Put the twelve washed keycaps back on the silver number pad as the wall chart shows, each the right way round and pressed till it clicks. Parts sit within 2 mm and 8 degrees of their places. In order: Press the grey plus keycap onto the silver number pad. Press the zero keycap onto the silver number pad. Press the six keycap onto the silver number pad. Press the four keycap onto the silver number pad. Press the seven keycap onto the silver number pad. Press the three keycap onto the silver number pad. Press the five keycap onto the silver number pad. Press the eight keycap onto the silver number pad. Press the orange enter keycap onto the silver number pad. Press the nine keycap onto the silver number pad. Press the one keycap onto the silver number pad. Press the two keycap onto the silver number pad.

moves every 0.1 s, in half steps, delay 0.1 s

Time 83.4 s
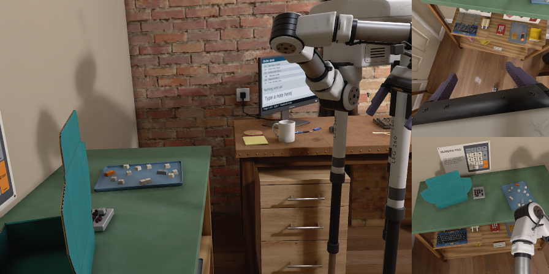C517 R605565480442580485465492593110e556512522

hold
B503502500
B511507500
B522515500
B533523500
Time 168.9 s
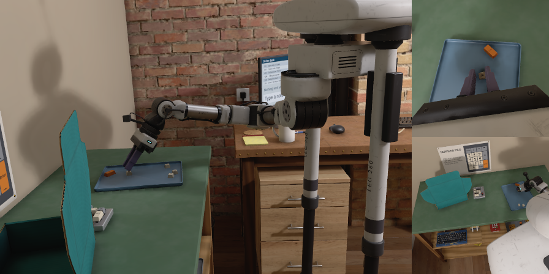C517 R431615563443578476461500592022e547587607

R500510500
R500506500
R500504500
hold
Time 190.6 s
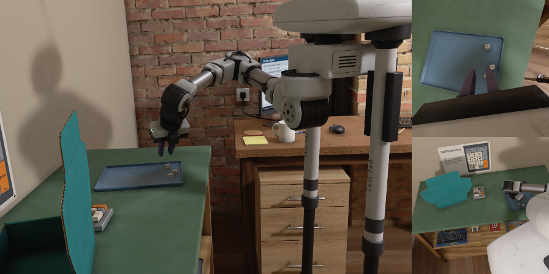C517 R467603557479584550592500539022e528540600

R519558531505516502500e504488498
R507546510e492486493
R502528504e494496496
R500514500
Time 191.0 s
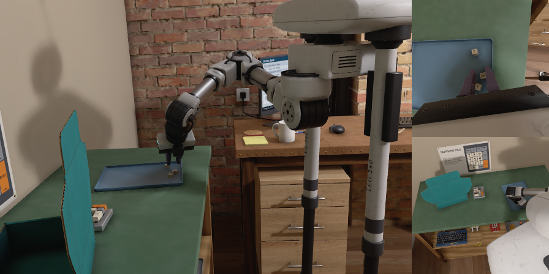C517 R471613563483582555596500529022e530539601

R500506500
hold
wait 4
R502506499
R504512498
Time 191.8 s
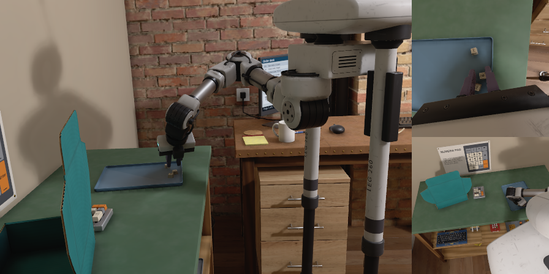C517 R471614563483582555596500530022e530540601

R502516499
R500516500
R500514500
hold
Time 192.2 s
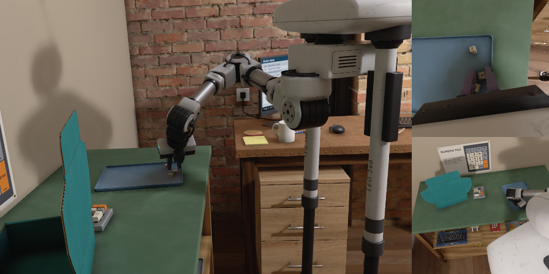C517 R471617563483582555596500529022e529541601

R500504500
hold
R500500500500500500478
hold
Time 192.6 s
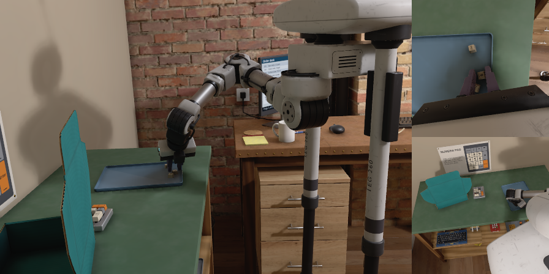C517 R471618563483582555596500530022e529542601

R500500500
hold
hold
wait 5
R500488500
